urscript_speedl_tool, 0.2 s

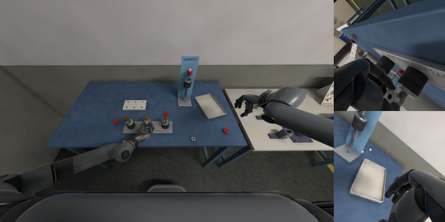R 400 474 376, -1 100 0, 0 0 100, 43, tips 16 17 123, 26 77 124, 6 76 124, -13 40 67. L -131 607 366, 0 0 100, -92 -39 0, 20, tips 17 -28 123, 25 -65 125, 6 -64 124, -13 -41 60. Base. Head 0 52. Camera 697, 0 79 62, 100 0 0

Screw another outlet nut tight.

speedl(in_tool([0.000, 0.000, 0.000, 0.00, 0.00, 0.00]), a=5) # right
rq_move(141) # right
set_thumb([0.000, 0.000, 0.000]) # right
set_index([0.000, 0.000, 0.000]) # right
set_middle([0.000, 0.000, 0.000]) # right
set_ring([0.000, 0.000, 0.000]) # right
speedl(in_tool([0.003, -0.002, 0.002, 0.01, 0.02, 0.69]), a=5) # left
rq_move(241) # left
set_thumb([0.000, 0.000, 0.000]) # left
set_index([0.000, 0.000, 0.000]) # left
set_middle([0.000, 0.000, 0.000]) # left
set_ring([0.000, -0.005, -0.009]) # left
set_base([0.000, 0.000, 0.00])
set_head([0.00, 0.00])
